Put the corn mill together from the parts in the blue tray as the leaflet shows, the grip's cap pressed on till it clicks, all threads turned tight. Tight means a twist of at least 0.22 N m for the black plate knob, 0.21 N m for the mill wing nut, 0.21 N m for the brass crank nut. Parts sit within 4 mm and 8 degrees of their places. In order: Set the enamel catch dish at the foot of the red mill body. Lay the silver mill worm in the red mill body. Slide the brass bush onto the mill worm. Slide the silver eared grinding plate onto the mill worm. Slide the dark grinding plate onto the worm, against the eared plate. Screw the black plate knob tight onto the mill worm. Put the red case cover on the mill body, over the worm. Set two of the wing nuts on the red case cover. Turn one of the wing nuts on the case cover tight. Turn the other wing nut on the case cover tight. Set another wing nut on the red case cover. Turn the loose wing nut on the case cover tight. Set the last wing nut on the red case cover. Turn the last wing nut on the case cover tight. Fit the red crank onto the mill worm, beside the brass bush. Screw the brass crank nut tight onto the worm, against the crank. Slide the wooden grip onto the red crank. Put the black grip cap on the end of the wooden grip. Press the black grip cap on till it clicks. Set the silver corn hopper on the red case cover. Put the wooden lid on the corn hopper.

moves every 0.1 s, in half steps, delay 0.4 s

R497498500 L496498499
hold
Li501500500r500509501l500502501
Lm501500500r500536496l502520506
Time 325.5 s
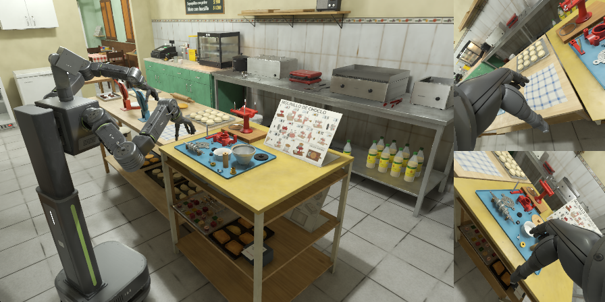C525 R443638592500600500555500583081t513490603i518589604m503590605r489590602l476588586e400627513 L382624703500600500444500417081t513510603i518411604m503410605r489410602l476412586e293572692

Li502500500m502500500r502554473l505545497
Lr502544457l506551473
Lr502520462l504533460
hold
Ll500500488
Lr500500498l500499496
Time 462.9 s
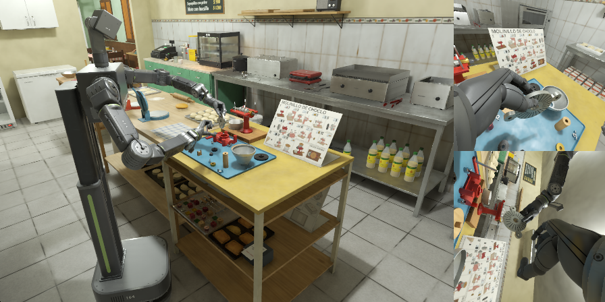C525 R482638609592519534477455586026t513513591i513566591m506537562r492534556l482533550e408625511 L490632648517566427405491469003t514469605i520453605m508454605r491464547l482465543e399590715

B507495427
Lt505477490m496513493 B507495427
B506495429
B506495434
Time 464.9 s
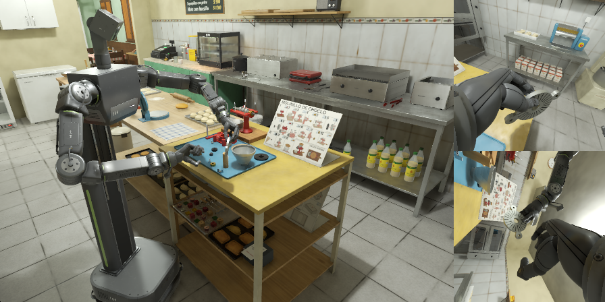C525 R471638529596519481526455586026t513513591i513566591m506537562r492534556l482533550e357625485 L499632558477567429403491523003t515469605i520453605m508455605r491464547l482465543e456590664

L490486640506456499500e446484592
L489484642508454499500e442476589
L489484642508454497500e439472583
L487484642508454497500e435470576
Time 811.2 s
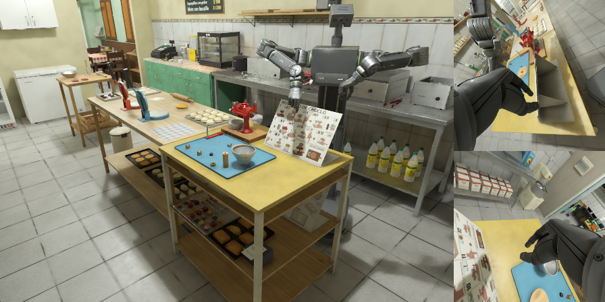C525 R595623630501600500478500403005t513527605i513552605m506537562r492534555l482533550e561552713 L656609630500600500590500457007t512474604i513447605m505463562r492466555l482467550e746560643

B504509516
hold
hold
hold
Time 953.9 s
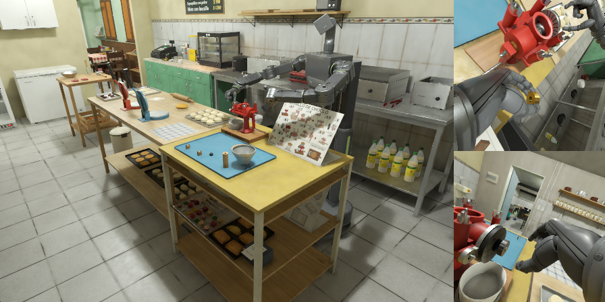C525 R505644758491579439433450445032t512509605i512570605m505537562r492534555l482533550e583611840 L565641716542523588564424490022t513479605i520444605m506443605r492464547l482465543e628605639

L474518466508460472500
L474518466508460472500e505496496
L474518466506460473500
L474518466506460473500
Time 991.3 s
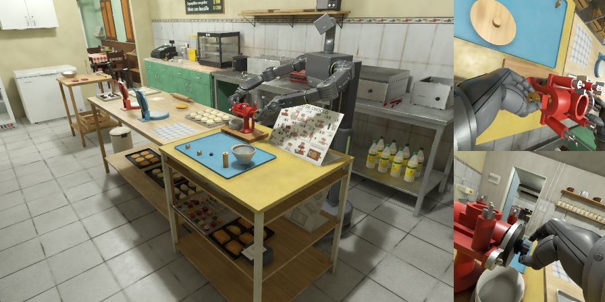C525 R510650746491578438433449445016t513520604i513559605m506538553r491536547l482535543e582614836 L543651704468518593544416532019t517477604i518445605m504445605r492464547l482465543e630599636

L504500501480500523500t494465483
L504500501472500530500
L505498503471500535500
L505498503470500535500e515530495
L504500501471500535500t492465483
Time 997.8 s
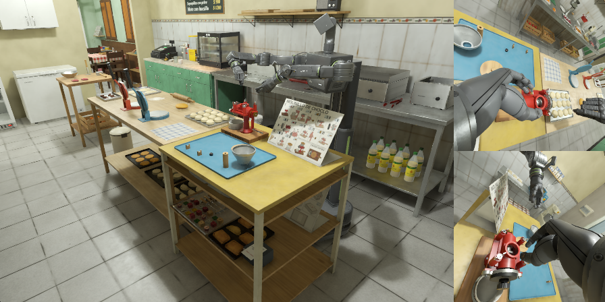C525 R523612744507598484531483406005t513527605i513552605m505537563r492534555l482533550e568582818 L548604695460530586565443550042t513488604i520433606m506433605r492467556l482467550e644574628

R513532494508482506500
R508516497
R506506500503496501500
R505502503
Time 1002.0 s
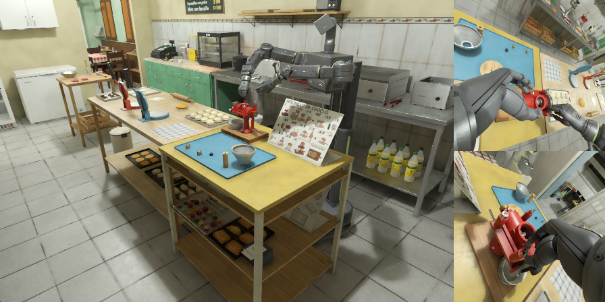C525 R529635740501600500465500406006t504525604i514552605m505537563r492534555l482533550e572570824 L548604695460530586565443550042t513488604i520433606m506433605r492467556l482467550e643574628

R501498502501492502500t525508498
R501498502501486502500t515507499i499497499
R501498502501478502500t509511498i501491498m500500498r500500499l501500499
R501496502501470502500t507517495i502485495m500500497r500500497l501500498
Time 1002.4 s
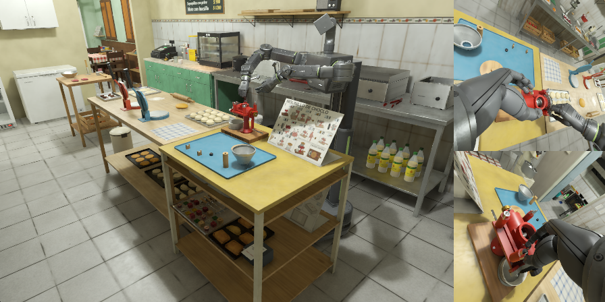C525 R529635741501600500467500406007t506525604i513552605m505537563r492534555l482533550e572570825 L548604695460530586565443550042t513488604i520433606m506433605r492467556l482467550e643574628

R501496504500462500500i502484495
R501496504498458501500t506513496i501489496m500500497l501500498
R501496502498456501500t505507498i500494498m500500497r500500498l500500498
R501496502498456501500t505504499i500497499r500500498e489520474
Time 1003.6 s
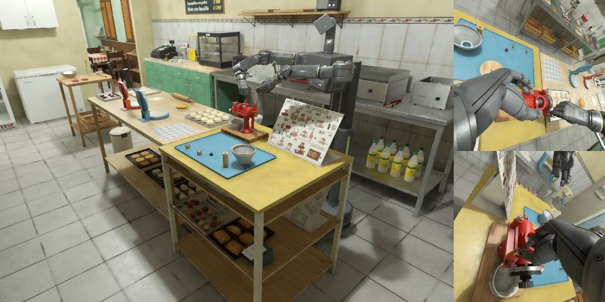C525 R528629741500600500523500403000t513531603i513548605m505537556r492534550l482534545e569577819 L547604695460530586565443550042t513488604i520433606m506433605r492467556l482467550e644574628

R503454501
Rm500500502l500500501
Rm500500502l500500501
hold
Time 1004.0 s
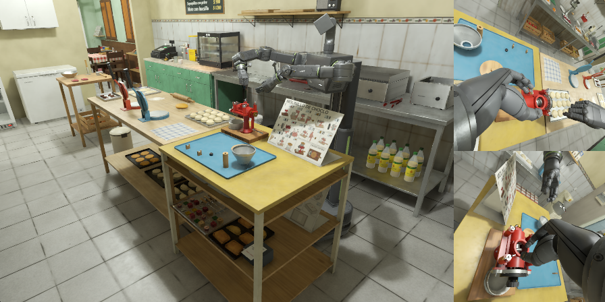C525 R529614741500600500525500403005t512527604i513552606m505537559r492534553l482533548e570572819 L548604696460530586565443550042t513488604i520433606m506433605r492467556l482467550e644574628

Rl501500501
hold
hold
B498502499
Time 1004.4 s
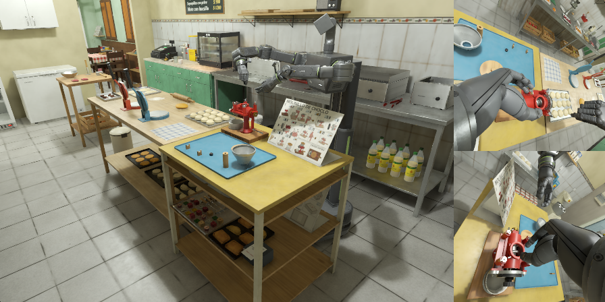C525 R529609741500600500525500403005t513527604i513552606m505537562r492534555l482533549e570570818 L548604696460530586565443550042t513488604i520433606m506433605r492467556l482467550e643574628

B495506496
B491512492
R508496497 B488517489
B484522486
B480527482
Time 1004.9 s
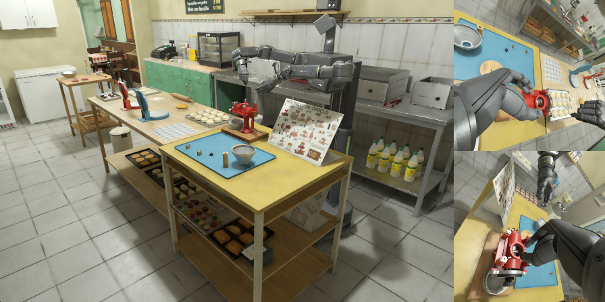C525 R529609742501600500524500403005t513527604i513552606m505537562r492534555l482533550e572570818 L548604696460530587565443550042t513488604i520433606m506433605r492467556l482467550e644574627

B476532479
B473537476
B471541474
B469544471
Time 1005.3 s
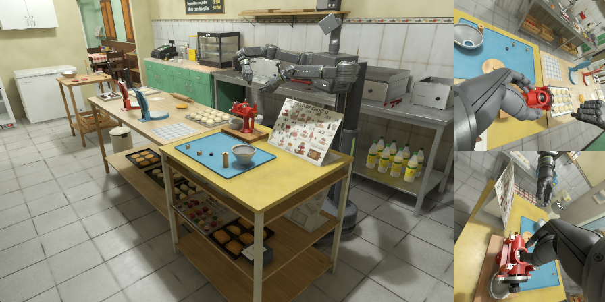C525 R537609741501600500521500402005t513527604i513552606m505537562r492534555l482533550e580569816 L554604694463530588567443548042t513488604i520433606m506433605r492467556l482467550e647574623

B466548469
B464551467
B462554465
B460556464
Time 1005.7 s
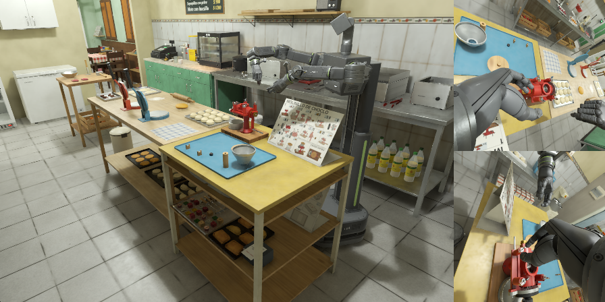C525 R553609739500600500514500401005t513527604i513552606m505537562r492534555l482533550e600570811 L566604691470530590571443543042t513488604i520433606m506433605r492467556l482467550e653574614

B459557463
B459558462
B459559462
B459559462
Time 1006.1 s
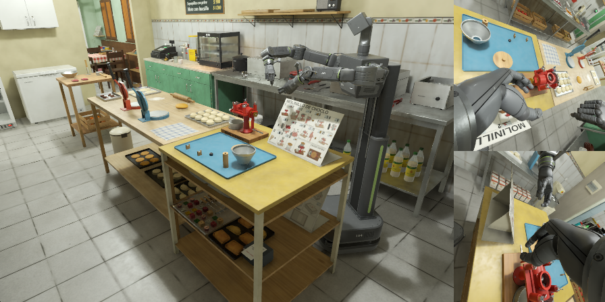C525 R574609734501600500503500400005t513527604i513552606m505537562r492534555l482533550e627570802 L582604686479530593574443535042t513488604i520433606m506433605r492467556l482467550e661574600

B459558462
R502498499 B459558463
B460556464
B462554465
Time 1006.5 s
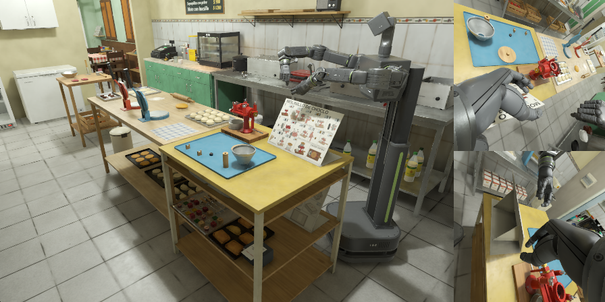C525 R600609725500600500490500400005t513527604i513552606m505537562r492534555l482533550e665570783 L602604676492530595578443525042t513488604i520433606m506433605r492467556l482467550e669574579

B463552466
B465549468
B467545471
B470542473
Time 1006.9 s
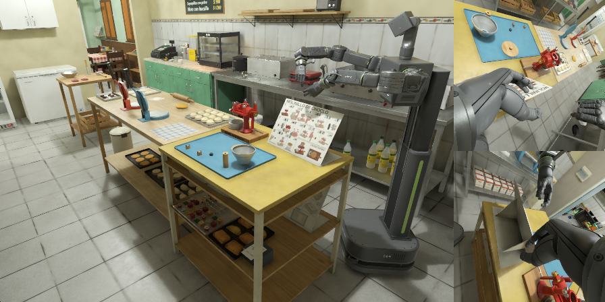C525 R619609716500600500481500402005t513527604i513552606m505537562r492534555l482533550e686570769 L616604666501530595581443517042t513488604i520433606m506433605r492467556l482467550e672574566

B473538475
B476533478
B479528482
B483524485
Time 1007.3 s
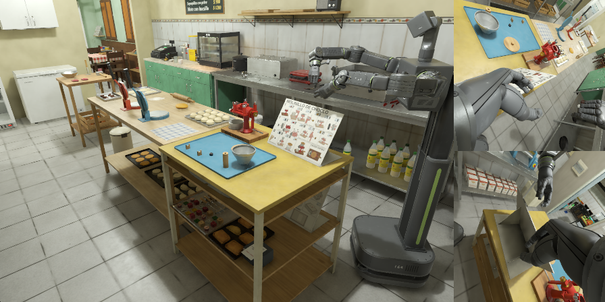C525 R636609705501600500471500404005t513527604i513552606m505537562r492534555l482533550e708570752 L628604656510530595582443509042t513488604i520433606m506433605r492467556l482467550e675574551

B486519488
B490513491
B494508494
hold
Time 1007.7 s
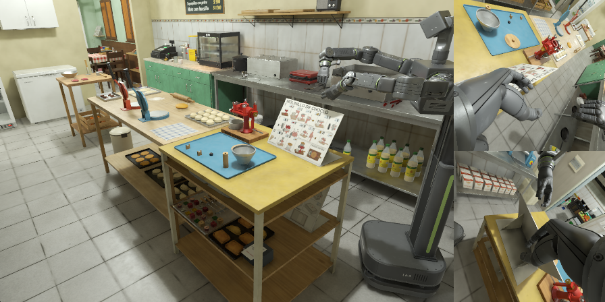C525 R647609697500600500465500406005t513527604i513552606m505537562r492534555l482533550e725570736 L636604648517530594582443504042t513488604i520433606m506433605r492467556l482467550e676574538

B500502499
B500504498
B500508495
B499511494
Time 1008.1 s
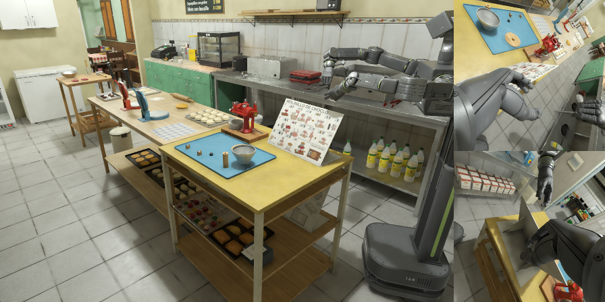C525 R650609694500600500463500407005t513527604i513552606m505537562r492534555l482533550e728570732 L639604646518530594582443502042t513488604i520433606m506433605r492467556l482467550e676574536

B499515492
B499518490
B499521488
B499524487
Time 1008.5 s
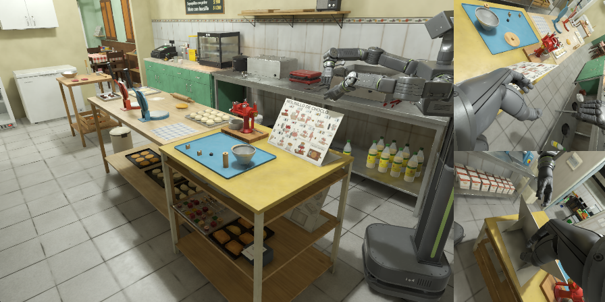C525 R650609695501600500462500407005t513527604i513552606m505537562r492534555l482533550e729570731 L638604647519530593582443502042t513488604i520433606m506433605r492467556l482467550e675574535

B499527485
B499530483
B499533482
B498536480
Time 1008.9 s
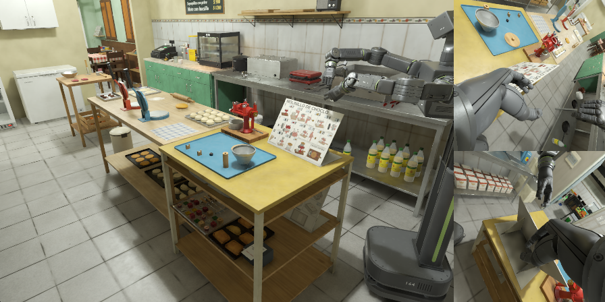C525 R651609690500600500459500409005t513527604i513552606m505537562r492534555l482533550e730570725 L637604642522530593582443499042t513488604i520433606m506433605r492467556l482467550e671574530

B498538478
B498541477
B499544476
B499546474
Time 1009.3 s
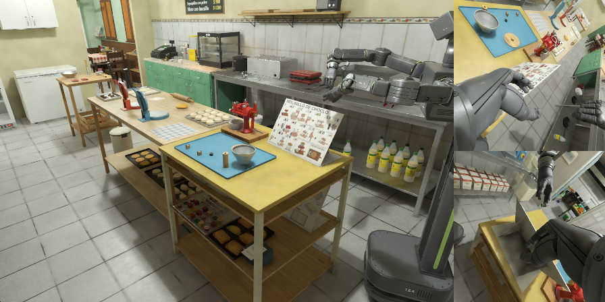C525 R651609683500600500454500411005t513527604i513552606m505537562r492534555l482533550e732570715 L634604637527530591582443495042t513488604i520433606m506433605r492467556l482467550e662574523

B498549473
B498551472
B498553470
B498555469
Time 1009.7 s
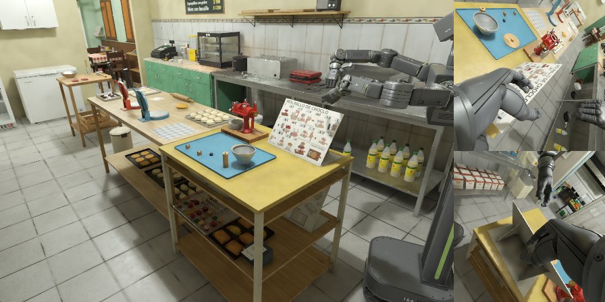C525 R650609675500600500448500415005t513527604i513552606m505537562r492534555l482533550e734570700 L631604629534530589582443489042t513488604i520433606m506433605r492467556l482467550e651574514

B498558468
B499559467
B499561466
B498563465
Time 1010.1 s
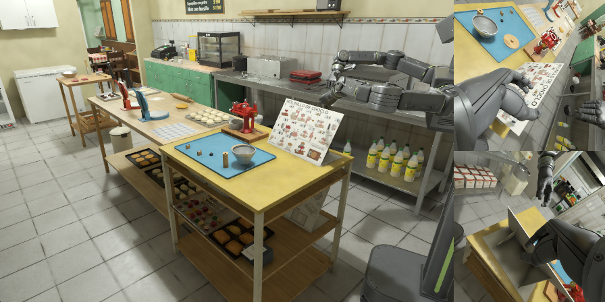C525 R649609662500600500440500420005t513527604i513552606m505537562r492534555l482533550e734570677 L625604619542530585580443480042t513488604i520433606m506433605r492467556l482467550e631574502

B498564464
B499565464
B499566463
B498568462
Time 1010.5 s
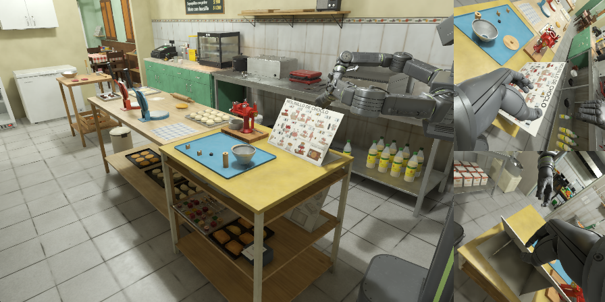C525 R646609651500600500433500426005t513527604i513552606m505537562r492534555l482533550e733570662 L618604610550530581578443473042t513488604i520433606m506433605r492467556l482467550e617574494

B498569462
B498569461
B499570461
B499570461
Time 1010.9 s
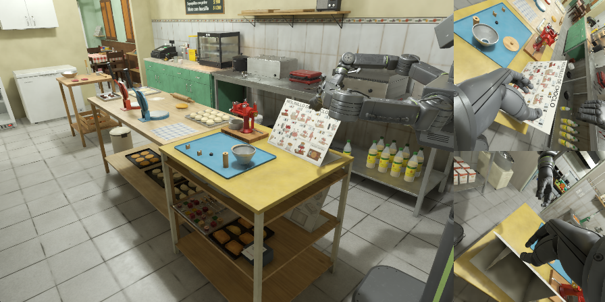C525 R641609638500600500425500434005t513527604i513552606m505537562r492534555l482533550e729570639 L609604601559530575574443465042t513488604i520433606m506433605r492467556l482467550e595574486

B498571460
B498571460
B499571460
B499571461
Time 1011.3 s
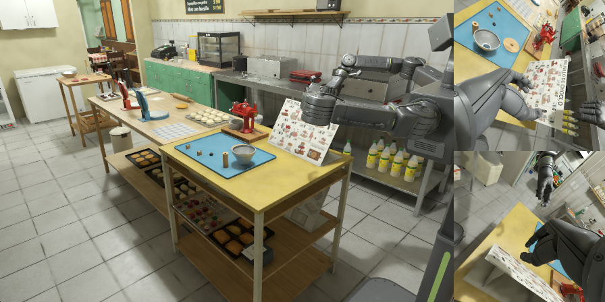C525 R635609625500600500418500443005t513527604i513552606m505537562r492534555l482533550e722570615 L598604591567530567570443456042t513488604i520433606m506433605r492467556l482467550e571574479

B498571461
B498570461
B498569461
B498569461
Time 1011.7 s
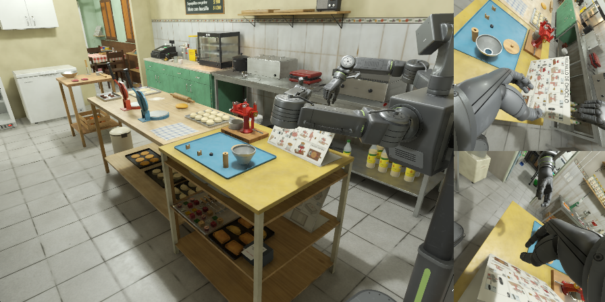C525 R626609611500600500411500455005t513527604i513552606m505537562r492534555l482533550e709570587 L585604583576530558563443447042t513488604i520433606m506433605r492467556l482467550e539574475

B499568462
B499567463
B498566463
B498565463
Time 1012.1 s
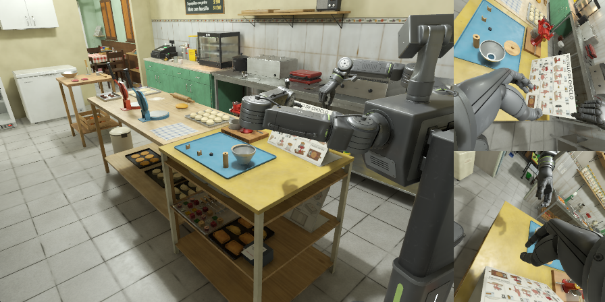C525 R617609601500600500406500465005t513527604i513552606m505537562r492534555l482533550e699570571 L574604577582530549557443441042t513488604i520433606m506433605r492467556l482467550e520574475

B499564464
B498562466
B498560467
B498558467
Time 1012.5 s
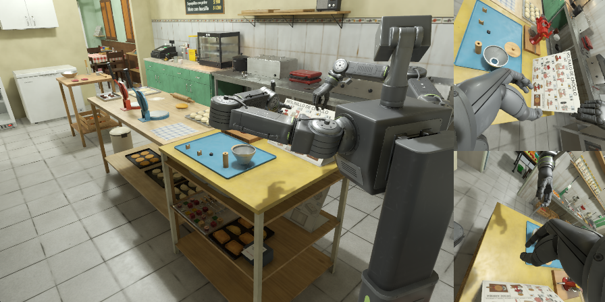C525 R607609592500600499403500476005t513527604i513552606m505537562r492534555l482533550e685570552 L561604573587530540550443435042t513488604i520433606m506433605r492467556l482467550e496574477

B499557468
B499555470
B498552471
B498550472
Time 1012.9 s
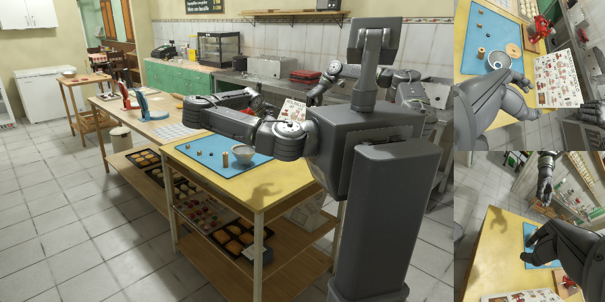C525 R595609583500600500401500487005t513527604i513552606m505537562r492534555l482533550e666570532 L547604570591530529542443429042t513488604i520433606m506433605r492467556l482467550e469574483

B498548473
B499545475
B499542476
B498540477
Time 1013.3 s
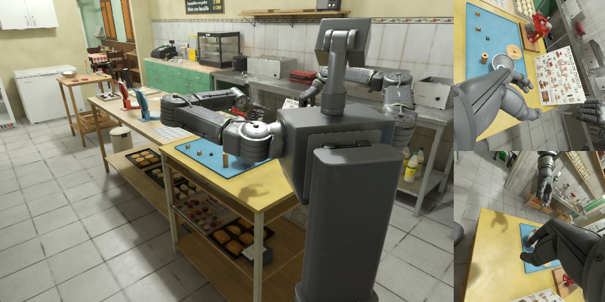C525 R587609578500600499400500495005t513527604i513552606m505537562r492534555l482533550e655570523 L538604569593530522536443426042t513488604i520433606m506433605r492467556l482467550e455574488

B498538479
B499535481
B499531483
B499528484
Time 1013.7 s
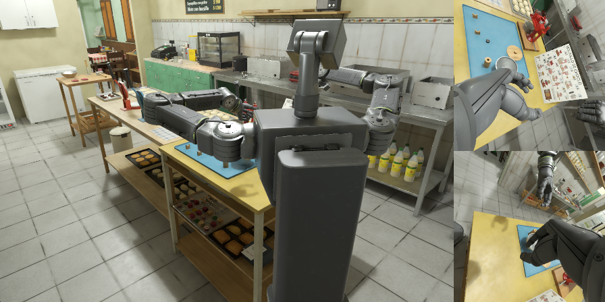C525 R578609574500600500400500503005t513527604i513552606m505537562r492534555l482533550e642570514 L529604568594530515530443423042t513488604i520433606m506433605r492467556l482467550e439574494

B499526485
B499523487
B499519489
B499516491
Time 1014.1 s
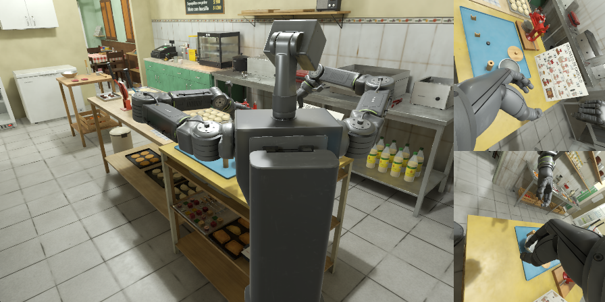C525 R572609571500600500400500509005t513527604i513552606m505537562r492534555l482533550e632570507 L522604568595530509526443422042t513488604i520433606m506433605r492467556l482467550e428574500

B499514493
B499510495
B500507496
hold
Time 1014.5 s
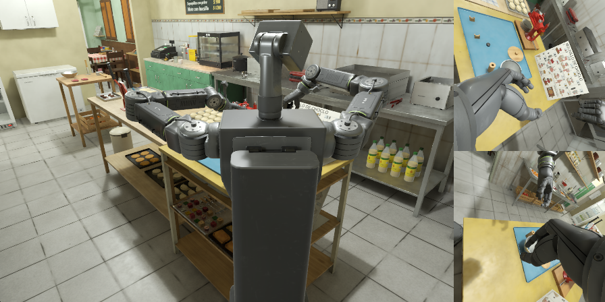C525 R567609569500600499401500513005t513527604i513552606m505537562r492534555l482533550e623570503 L518604569595530505522443421042t513488604i520433606m506433605r492467556l482467550e420574505

hold
hold
hold
hold
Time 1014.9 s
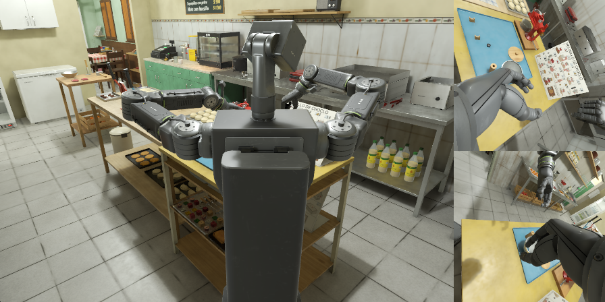C525 R566609569500600500401500514005t513527604i513552606m505537562r492534555l482533550e621570501 L516604569595530504522443421042t513488604i520433606m506433605r492467556l482467550e417574506

hold
hold
hold
hold
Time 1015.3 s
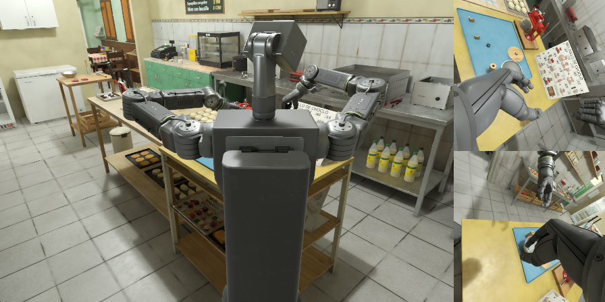C525 R566609569500600499401500514005t513527604i513552606m505537562r492534555l482533550e621570501 L517604569595530504522443421042t513488604i520433606m506433605r492467556l482467550e417574506

R500500497
R500508497e495512504 L500508497e503512503
R500526497e495528504 L500526497e503528503
R500544497e497546503 L500544497e503544503
R500554497e497556503 L500556497e503554503
R500554497e497558503 L500554497e503556503
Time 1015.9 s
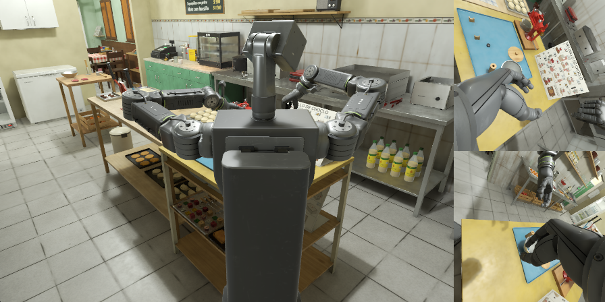C525 R566609569500600499401500514005t513527604i513552606m505537562r492534555l482533550e621570501 L516604569595530504522443421042t513488604i520433606m506433605r492467556l482467550e417574506

R500544497e497550503 L500544497e501548502
Le501532502
hold
hold
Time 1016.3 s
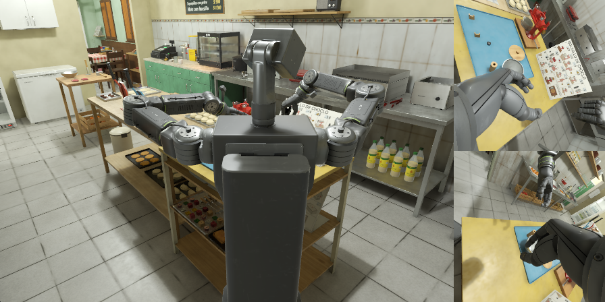C525 R566615569500600499401500514005t513527604i513552606m505537562r492534555l482533550e621575502 L516610569595530504522443421042t513488604i520433606m506433605r492467556l482467550e417580506

hold
L500502497
hold
hold
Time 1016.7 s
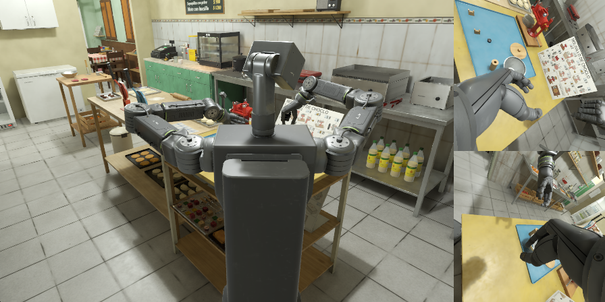C525 R566620569500600499401500514005t513527604i513552606m505537562r492534555l482533550e621582501 L516616569595530504522443421042t513488604i520433606m506433605r492467556l482467550e417586506

E508500
E531500
E564500
E597500
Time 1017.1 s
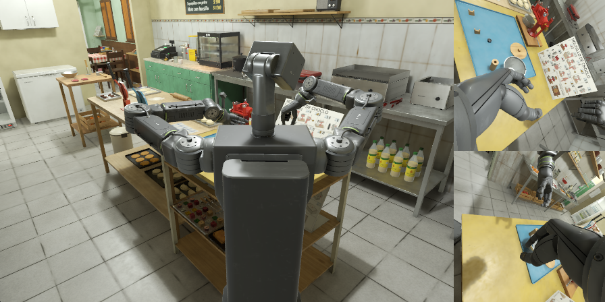C525 R566621569500600499401500514005t513527604i513552606m505537562r492534555l482533550e621582502 L516616569595530504522443421042t513488604i520433606m506433605r492467556l482467550e417586506

E619500
E625500
E613500
E586500
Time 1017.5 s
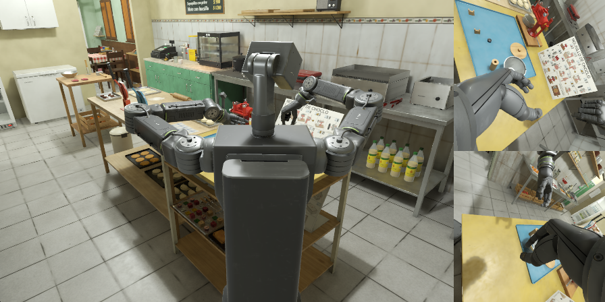C525 R566621569500600499401500514005t513527604i513552606m505537562r492534555l482533550e621582502 L516616569595530504522443421042t513488604i520433606m506433605r492467556l482467550e417586506

hold
hold
hold
hold
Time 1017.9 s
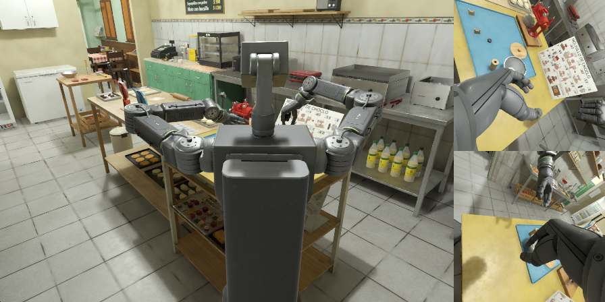C525 R566621569500600499401500514005t513527604i513552606m505537562r492534555l482533550e621582502 L516616569595530504522443421042t513488604i520433606m506433605r492467556l482467550e417586506

hold
hold
hold
L498504504502500500500t500502500i500498500m500498500
